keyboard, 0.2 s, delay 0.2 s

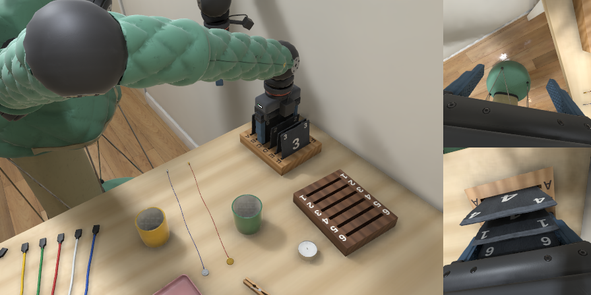R 85 631 764, -3 100 3, 82 0 57, 94. L -53 555 963, 0 100 0, -12 0 -99, 110. Camera 684, -6 66 75, 100 10 0

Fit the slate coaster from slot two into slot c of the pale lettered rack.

R> f3 x10
